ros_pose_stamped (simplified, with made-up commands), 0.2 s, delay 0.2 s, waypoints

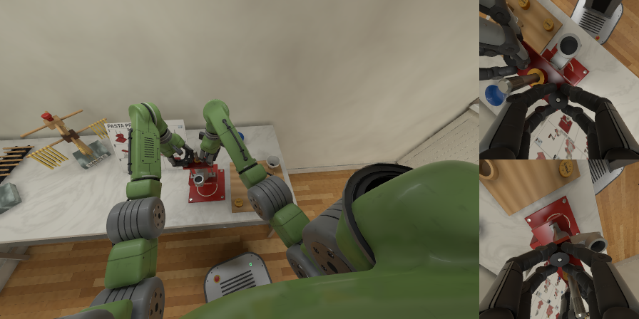R 544 -41 276, 6 23 -97, -77 63 10, 5, tips 19 -10 145, 18 11 146, -18 12 146, -18 -10 145. L 569 58 275, -6 -23 -97, -42 89 -18, 4, tips 19 9 144, 18 -11 145, -18 -11 145, -18 11 145. Base. Camera 104 -24 844, 56 -20 -81, -34 -94 0
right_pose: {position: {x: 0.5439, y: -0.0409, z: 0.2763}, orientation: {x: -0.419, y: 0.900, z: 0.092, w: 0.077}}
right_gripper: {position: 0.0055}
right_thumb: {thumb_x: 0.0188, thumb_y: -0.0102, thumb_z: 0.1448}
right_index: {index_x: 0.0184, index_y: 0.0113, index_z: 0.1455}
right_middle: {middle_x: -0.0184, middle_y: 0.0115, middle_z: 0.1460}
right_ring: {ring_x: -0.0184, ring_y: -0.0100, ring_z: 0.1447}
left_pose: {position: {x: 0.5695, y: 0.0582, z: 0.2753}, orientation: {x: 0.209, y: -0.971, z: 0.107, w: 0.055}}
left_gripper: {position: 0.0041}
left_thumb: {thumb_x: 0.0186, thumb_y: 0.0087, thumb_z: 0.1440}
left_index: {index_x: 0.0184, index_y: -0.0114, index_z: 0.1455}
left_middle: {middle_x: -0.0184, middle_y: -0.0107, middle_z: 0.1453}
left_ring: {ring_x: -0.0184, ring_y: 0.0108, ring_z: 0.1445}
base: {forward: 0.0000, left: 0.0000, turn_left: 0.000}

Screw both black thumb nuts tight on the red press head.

right_pose: {position: {x: 0.5433, y: -0.0413, z: 0.2767}, orientation: {x: 0.023, y: 0.992, z: 0.121, w: 0.028}}
right_gripper: {position: 0.0000}
right_thumb: {thumb_x: 0.0186, thumb_y: -0.0028, thumb_z: 0.1423}
right_index: {index_x: 0.0184, index_y: -0.0004, index_z: 0.1404}
right_middle: {middle_x: -0.0184, middle_y: -0.0028, middle_z: 0.1390}
right_ring: {ring_x: -0.0184, ring_y: -0.0014, ring_z: 0.1417}
left_pose: {position: {x: 0.5693, y: 0.0567, z: 0.2767}, orientation: {x: -0.243, y: -0.963, z: 0.120, w: 0.002}}
left_gripper: {position: 0.0000}
left_thumb: {thumb_x: 0.0184, thumb_y: 0.0045, thumb_z: 0.1425}
left_index: {index_x: 0.0184, index_y: 0.0007, index_z: 0.1398}
left_middle: {middle_x: -0.0184, middle_y: 0.0006, middle_z: 0.1398}
left_ring: {ring_x: -0.0184, ring_y: -0.0011, ring_z: 0.1399}
base: {forward: 0.0002, left: -0.0001, turn_left: 0.000}
